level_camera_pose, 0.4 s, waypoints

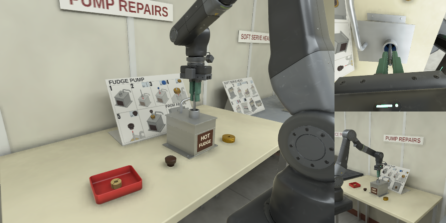R 104 166 756, 0 100 0, 75 0 -66, 9. Base. Camera 373, 0 28 96, 100 1 0
R526542439500600500575500434009 B500500500

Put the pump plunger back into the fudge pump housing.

R526543439500600500575500434030
